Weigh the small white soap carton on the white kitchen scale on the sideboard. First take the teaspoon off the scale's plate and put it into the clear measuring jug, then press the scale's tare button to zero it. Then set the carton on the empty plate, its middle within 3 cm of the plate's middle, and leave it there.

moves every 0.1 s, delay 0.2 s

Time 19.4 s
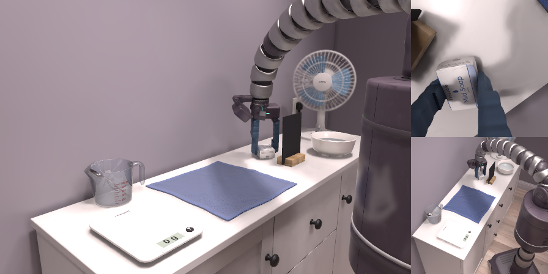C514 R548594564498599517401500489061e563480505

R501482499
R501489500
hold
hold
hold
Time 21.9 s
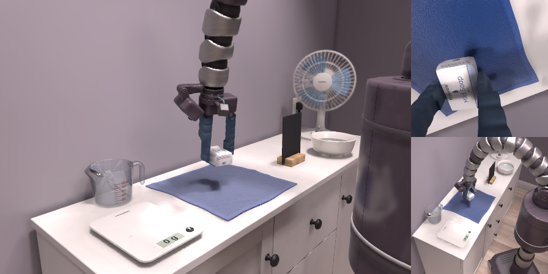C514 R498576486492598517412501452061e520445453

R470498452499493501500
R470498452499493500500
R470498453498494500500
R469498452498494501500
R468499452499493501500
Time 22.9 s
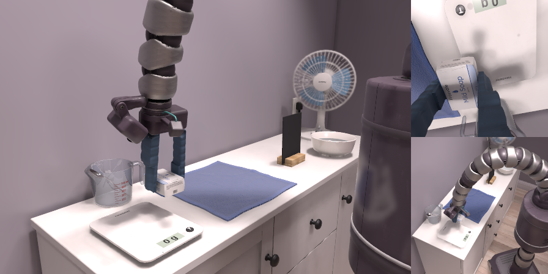C514 R466578434489598514426501432061e499448410

R486520478
R494523491498498502500
R499518499
R500511499
R500504499
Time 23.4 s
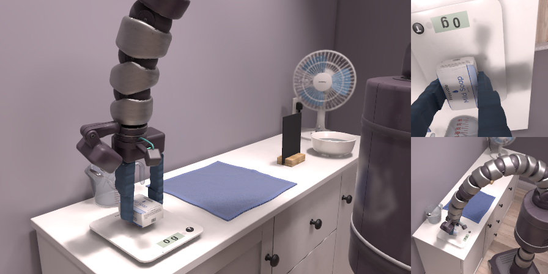C514 R456588419488598513431501427061e494459401

R501500500500500500500
hold
hold
R501500500500500500517
hold
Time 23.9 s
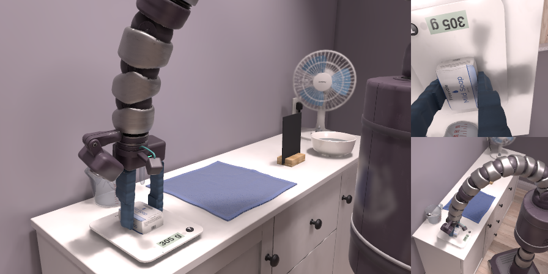C514 R456591419487598512432500427061e494462402

hold
hold
R501496499
R500489497
R500479494
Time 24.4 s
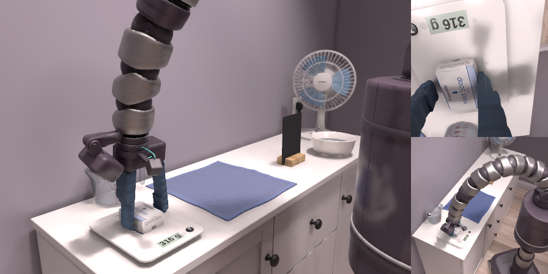C514 R456592420488599512432500427078e494462402

R503467494
R505457494
R504450494
R504449495
R505458496
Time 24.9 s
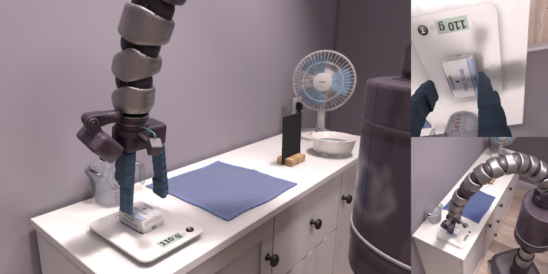C514 R457579417487598512432500427078e496450398

R504471497
R501484499
R501494500
hold
hold
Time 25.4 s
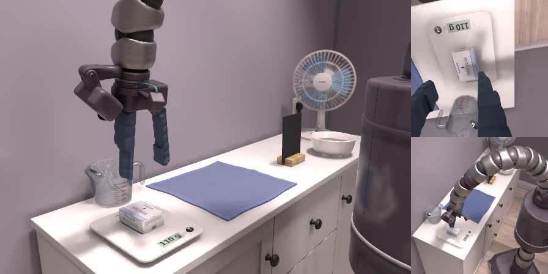C514 R459561416487598512432500427078e501435394

hold
hold
R501498500
R501498501
hold
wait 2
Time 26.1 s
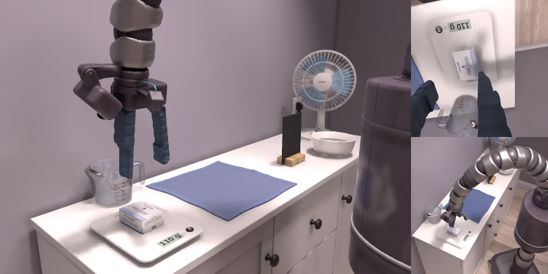C514 R459561416487598512432500427078e501435395

hold
hold
hold
hold
hold
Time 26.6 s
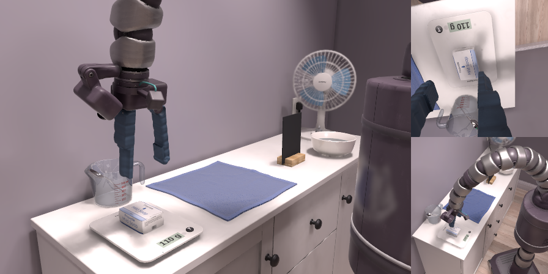C514 R459561416487598512432500427078e501435395

hold
hold
hold
hold
hold
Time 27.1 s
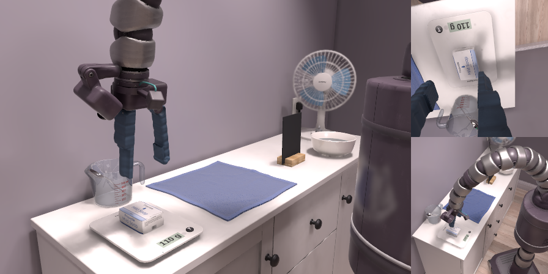C514 R459561416487598512432500427078e501435395

done
